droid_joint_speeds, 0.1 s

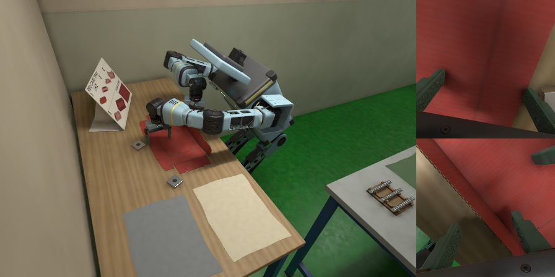R joints 144 17 -90 117 101 -88 33, 404 -12 896, 14 0 -99, 91 -39 13, 71. L joints 134 4 -100 63 -78 86 -31, 604 3 819, -1 1 -100, 100 2 -1, 110. Torso joints 268. Base. Camera 878 1029 1688, -38 -68 -63, -89 45 6

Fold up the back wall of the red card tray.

[0.02, 0.02, -0.01, -0.08, 0.07, -0.02, 0.46, 0.32, 0.00, 0.00, 0.00, 0.01, 0.00, 0.00, 0.01, 0.00, 0.000, 0.000, 0.000, 0.00]
